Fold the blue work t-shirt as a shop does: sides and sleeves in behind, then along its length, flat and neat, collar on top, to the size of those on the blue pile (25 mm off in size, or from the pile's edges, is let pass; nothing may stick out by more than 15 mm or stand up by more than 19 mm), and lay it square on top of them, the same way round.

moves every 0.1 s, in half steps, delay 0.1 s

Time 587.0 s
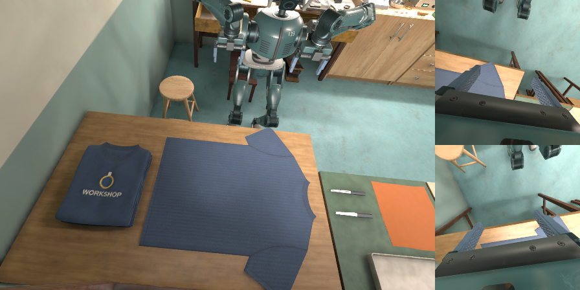C557 R525651467500600501600500497110e484602530 L609640442500600500600500497110e666599489

hold
B502498500
B506494500
B512488500
B519482500
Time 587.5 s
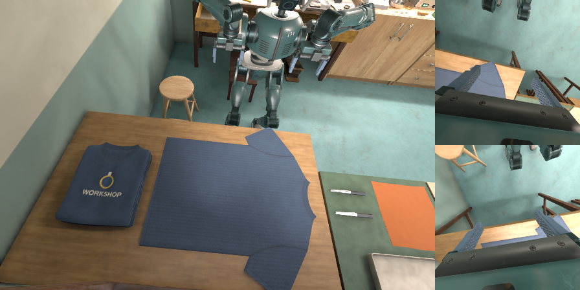C557 R524651466500600501600500497110e483602529 L608640441500600500600500497110e665599488

B525476500
B529472500
B531469500
B534467500
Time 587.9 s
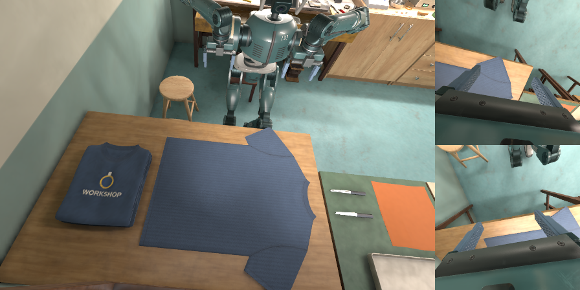C557 R512651454500600501600500496110e473602519 L596640430500600500600500497110e655599478

B536465499
B537465499
B536466500
B533467500
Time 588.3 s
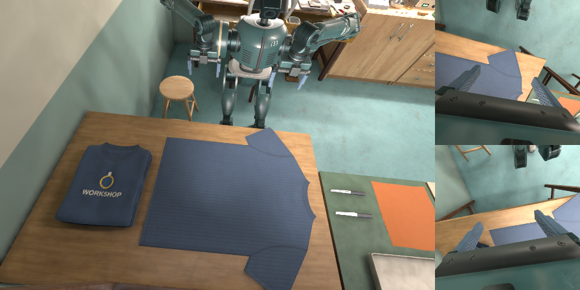C557 R495651439500600501600500496110e457602504 L580640415500600500600500497110e639599463

B530470500
B527474500
B522479500
B517484500
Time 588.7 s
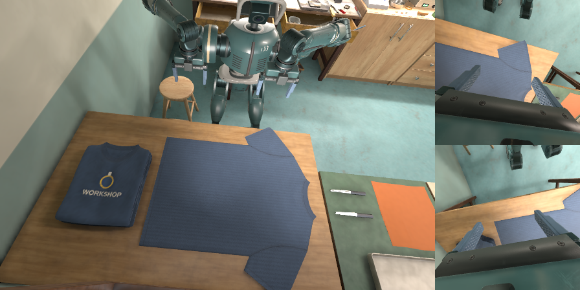C557 R482651427501600501600499496110e443602491 L567640402500600500600500497110e625599450

B511490500
B504495500
hold
hold
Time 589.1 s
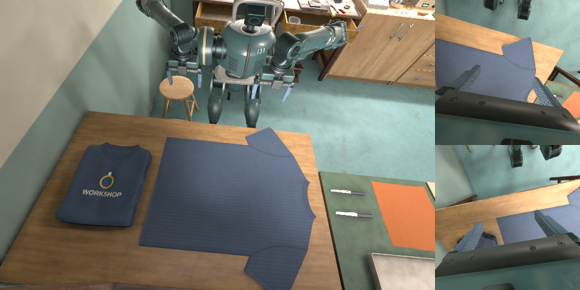C557 R478651423500600501600500496110e438602486 L563640399500600500600500497110e620599445

hold
hold
hold
hold
R497506497500504500460 L501506501500494500460
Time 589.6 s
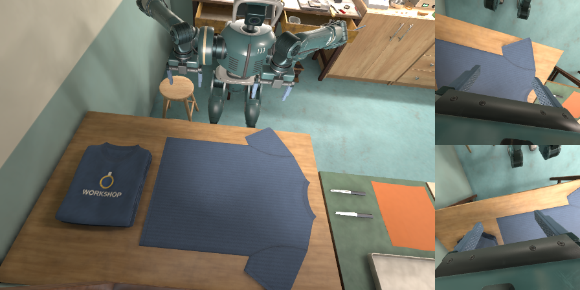C557 R479651424500600501600500496110e438602487 L563640399500600500600500497110e620599445

R496512493500508500460 L503514503500488500460
R495516491500512500460 L504518502500484500460
R495516491500514500460 L504520502500482500460
R493518490500514500460 L506522503500482500460
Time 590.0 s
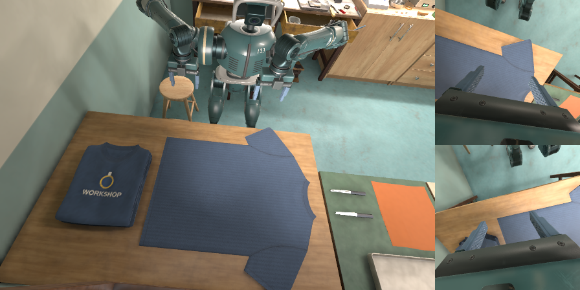C557 R478653422500600501600500491087e438602486 L563642399500600500600500504091e621599445

R493522487500516500460 L507526504500480500460
R493524487500518500467 L506528503500476500463
R492524486500518500500 L506528503500474500500
R492526486500520500500 L507530504500474500500
